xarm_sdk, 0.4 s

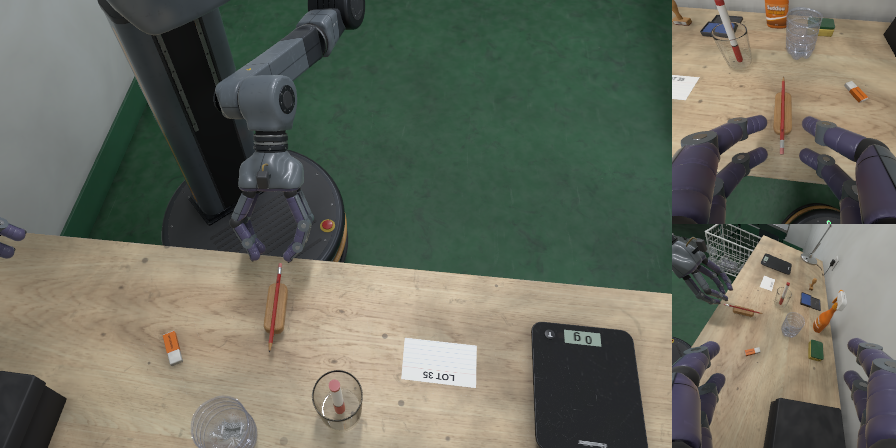R 445 -517 335, 61 45 -65, 76 -56 32, 151, tips 22 -87 176, 22 87 176, -22 87 176, -22 -87 176. L 513 -132 99, 53 -45 -72, -65 -76 1, 41, tips 22 30 176, 22 -30 176, -22 -30 176, -22 30 176. Camera 1031 -302 981, -47 28 -84, 60 80 -7
right.set_servo_cartesian([445.4, -517.5, 335.0, 153.9, -43.5, 72.1])
right.set_gripper_position(850)
right.move_thumb(22.1, -87.4, 176.0)
right.move_index(22.1, 87.2, 176.1)
right.move_middle(-22.1, 87.2, 176.1)
right.move_ring(-22.1, -87.2, 176.1)
left.set_servo_cartesian([512.6, -131.6, 99.0, 179.6, -44.1, -39.9])
left.set_gripper_position(230)
left.move_thumb(22.1, 30.2, 175.7)
left.move_index(22.1, -29.9, 176.1)
left.move_middle(-22.1, -29.9, 176.1)
left.move_ring(-22.1, 29.7, 176.1)

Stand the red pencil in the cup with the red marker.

right.set_servo_cartesian([445.4, -517.1, 335.2, 153.9, -43.5, 72.2])
left.set_servo_cartesian([516.7, -133.6, 91.4, 179.5, -44.1, -39.9])
left.set_gripper_position(182)
left.move_thumb(22.1, 25.4, 175.8)
left.move_index(22.1, -25.3, 176.1)
left.move_middle(-22.1, -25.3, 176.1)
left.move_ring(-22.1, 25.5, 176.1)
